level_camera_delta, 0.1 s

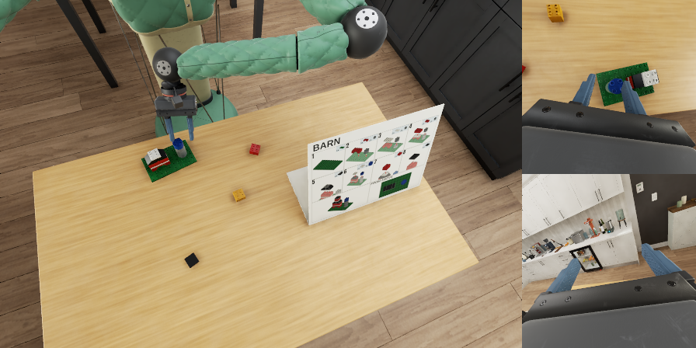R -387 180 214, 52 7 -85, -85 14 -51, 110. L -199 745 450, 5 82 -57, -100 0 -9, 48. Camera 857, 6 91 40, 100 -6 0

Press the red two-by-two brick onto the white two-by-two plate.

R501500501500500500500 L546496508502507500506
